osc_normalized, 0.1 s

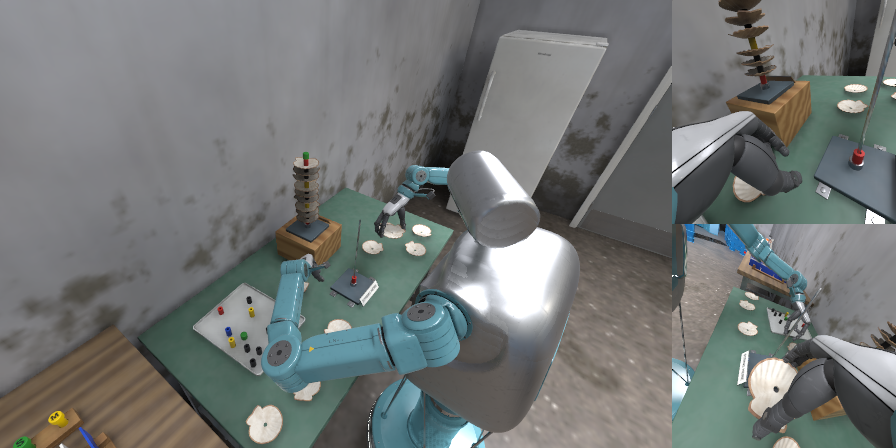R 424 -191 218, -18 10 -98, 41 91 2, 86, tips 15 -5 125, 24 96 125, 7 95 125. L 531 84 114, -22 -45 -87, -88 47 -2, 16, tips 15 -25 124, 15 -69 126, 7 -44 74. Base. Camera 5 625 930, 51 -60 -61, -74 -67 4

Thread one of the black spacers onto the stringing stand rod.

[0.025, 0.073, 0.128, 0.021, 0.019, -0.076, -0.48, 0.000, 0.000, 0.000, 0.000, 0.000, 0.000, 0.000, 0.000, 0.000, 0.022, 0.108, -0.019, -0.001, 0.012, 0.112, 0.66, 0.000, 0.000, 0.000, 0.000, 0.000, 0.000, 0.000, 0.000, 0.000, 0.000, 0.000, 0.000]
